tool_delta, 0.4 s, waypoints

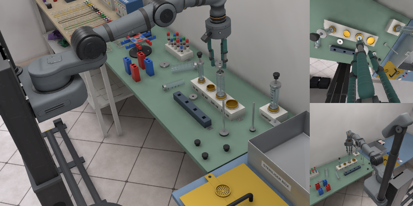R 172 838 1338, 2 100 1, 100 -2 -3, 45. Base. Camera 1069, -8 60 79, 99 13 0

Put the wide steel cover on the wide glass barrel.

R499500507500500500490 B500499500
